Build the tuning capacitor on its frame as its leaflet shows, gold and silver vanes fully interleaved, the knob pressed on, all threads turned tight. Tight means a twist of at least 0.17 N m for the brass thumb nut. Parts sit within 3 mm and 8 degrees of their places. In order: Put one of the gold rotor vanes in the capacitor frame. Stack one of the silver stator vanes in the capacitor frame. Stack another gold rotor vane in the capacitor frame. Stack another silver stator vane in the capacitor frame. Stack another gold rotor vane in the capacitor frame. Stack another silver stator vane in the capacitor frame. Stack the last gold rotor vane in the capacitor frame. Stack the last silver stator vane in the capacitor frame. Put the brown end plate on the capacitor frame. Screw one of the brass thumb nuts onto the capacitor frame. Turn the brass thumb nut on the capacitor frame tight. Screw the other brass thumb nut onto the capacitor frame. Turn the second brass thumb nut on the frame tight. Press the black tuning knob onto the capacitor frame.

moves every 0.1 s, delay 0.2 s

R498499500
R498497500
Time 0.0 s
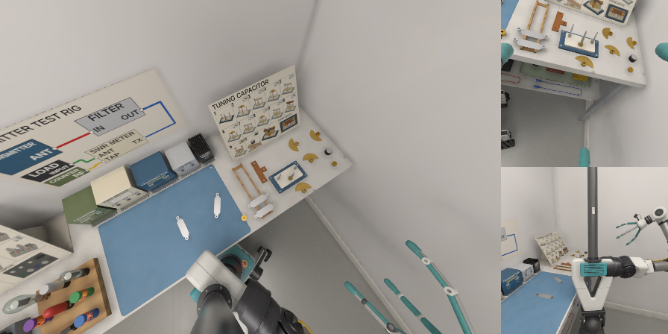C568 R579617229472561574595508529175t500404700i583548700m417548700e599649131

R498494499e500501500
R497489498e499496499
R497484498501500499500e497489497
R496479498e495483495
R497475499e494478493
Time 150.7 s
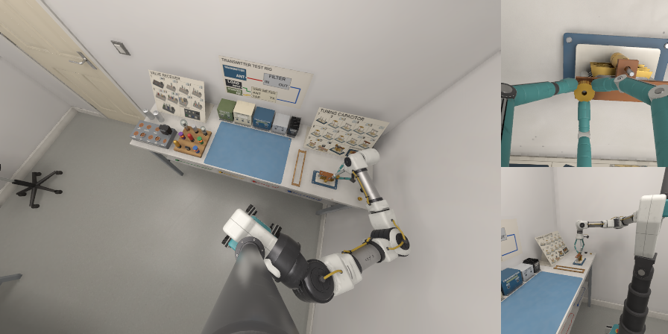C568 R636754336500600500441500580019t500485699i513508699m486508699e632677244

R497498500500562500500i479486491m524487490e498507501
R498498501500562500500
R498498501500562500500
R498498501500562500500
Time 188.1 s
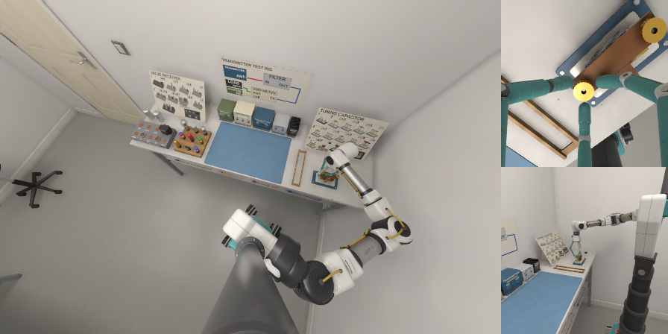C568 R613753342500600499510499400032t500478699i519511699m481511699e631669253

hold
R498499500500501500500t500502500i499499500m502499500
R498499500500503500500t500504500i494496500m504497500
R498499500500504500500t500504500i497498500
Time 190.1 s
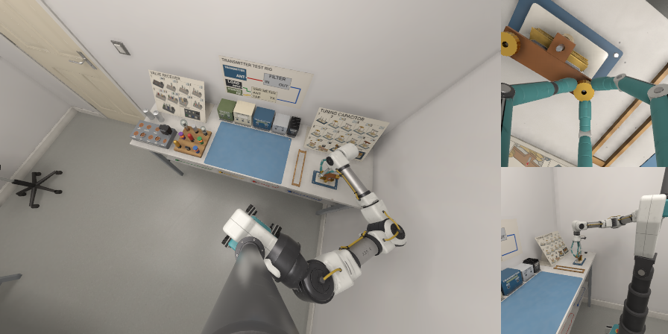C568 R613753342500600501408499540019t500484699i514507699m487508699e630676251

R498498500500563500500
R498498500500564499500
R498498499500563499500e497508500
R498499500500563500500
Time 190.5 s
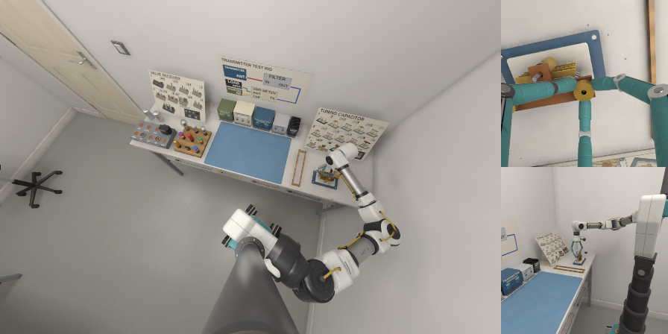C568 R613753342500600501463499593019t500484699i513507699m487508699e628681251

R498498500500563500500
R498498500500564500500t500518494i477489490
R498498500500564500500
R498498500500563500500e496510500
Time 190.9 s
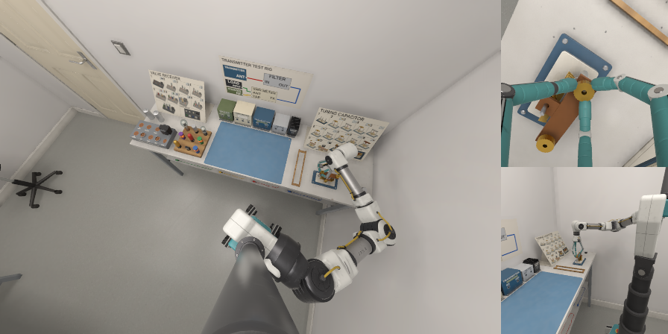C568 R613753343500600500540500592019t500484699i513508699m487509699e627684252

R498498500500563500500
R499498500500563500500
R499498500500564499500
R499498500500564499500
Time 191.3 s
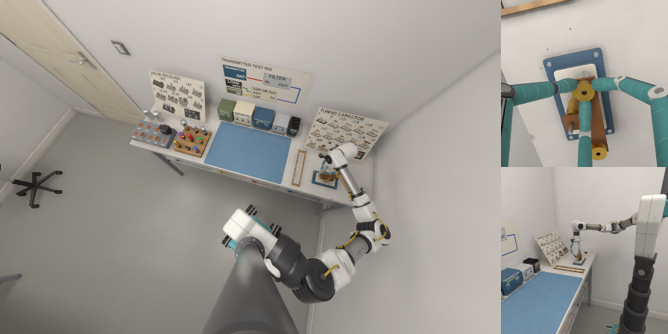C568 R613753343500600500593500536019t500484699i513508699m487508699e625688252

R498499499500563499500e493512500
R499498499500563500500
R499498499500560500500
R499498499500542500500
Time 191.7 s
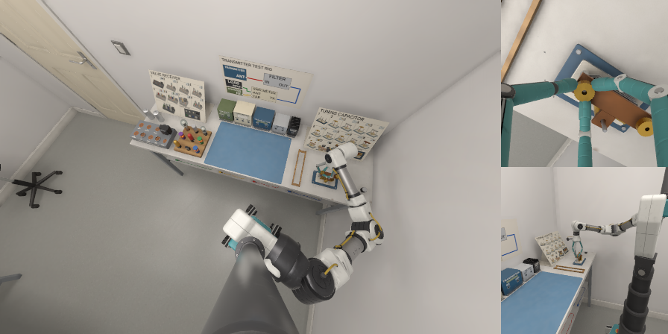C568 R613754342500600499591500460019t500484699i513508699m487508699e622694252

hold
Rt500515495i480490492m520488492
hold
hold
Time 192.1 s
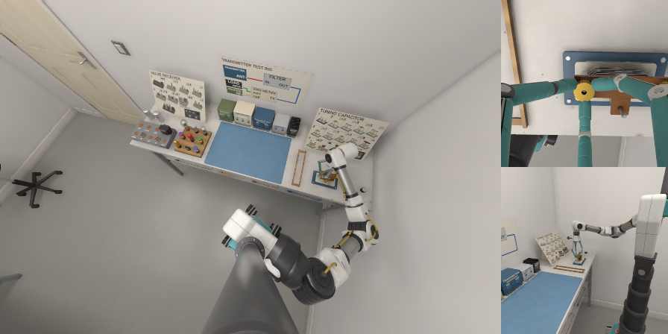C568 R613754342500600499571500429019t500484699i513508699m487508699e620697252

hold
hold
Rt500512496i483492493m516490493
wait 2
R498498499500498500500t500506498i491496497m508495497
R498498499500496500500t500501500i500500501m501500500
R498498499500494500500t500499500i501500500m499501500
R498498499500492500500t500499500i501501500m499501500
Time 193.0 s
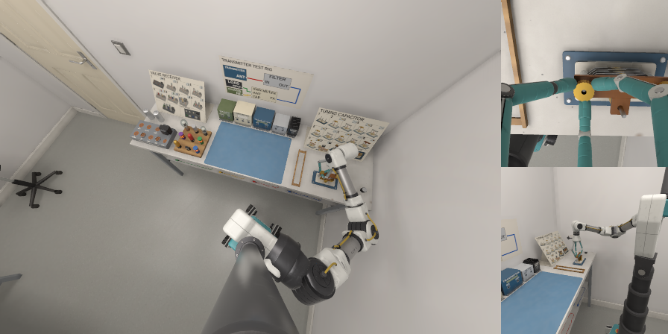C568 R613754342500600499572500431021t500483699i514508699m486509699e621696252

R498498500500488500500t500498500i501501499m498501500
R499498500500482500500t500498500i502501500m498501500
R499499500500466500500t500498500i502501500m498501500e507489499
R499499500500450500500i502501500m497502500
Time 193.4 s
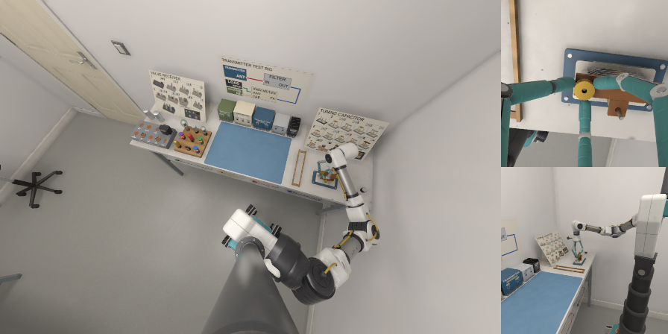C568 R613753342500600499582500442026t500480699i517510699m484510699e621695252

R498498500500439500500t500499500m497501500
R498498500501435500500t500499500i501501500
R498499500500434500500e509484496
R498499500500433500500
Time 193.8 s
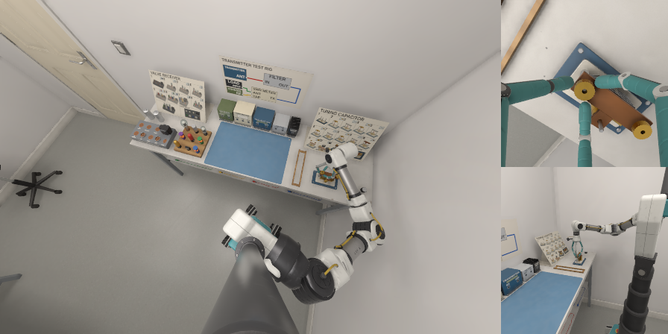C568 R613753342500600499600500507031t500478699i519511699m481511700e624691252

R499499499500433500500i501500500
R499498499500434500500
R499498499500434500500
R498498500500434500500
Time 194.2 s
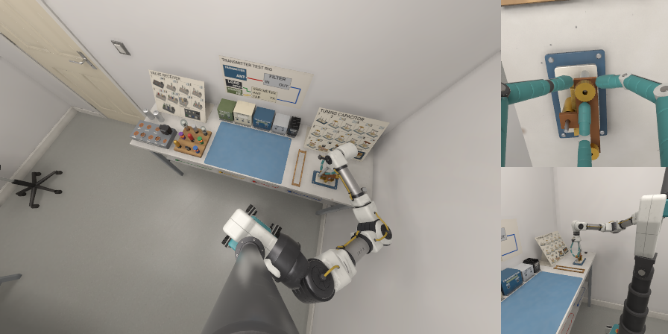C568 R613753342501600500562500578032t500478699i519511699m481511700e627685251

R498499500500434500500e505487500
R499499500500434500500
R499499500500434500500
R499499500500433500500
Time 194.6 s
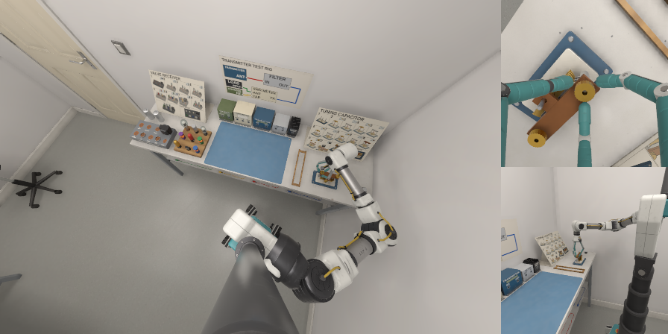C568 R613753342500600501485500599032t500478699i520511699m481511700e628681251

R499498500500433500500
R498499499500434500500e504488501
R498498500500434500500
R498499500500434500500
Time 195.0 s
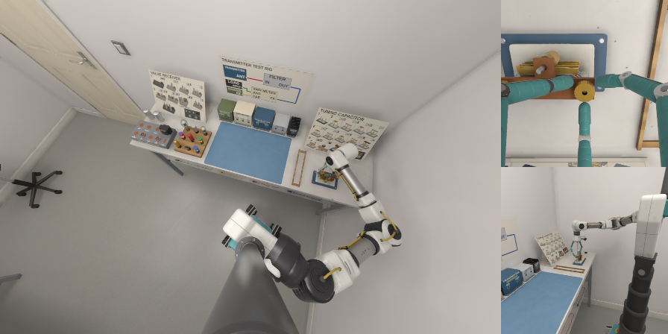C568 R613753342500600501417499556032t500478699i520511699m481511700e630678251

R499498500500434500500
R499499500500434500500
R499498500500434500500
R498499500500433500500e502490501
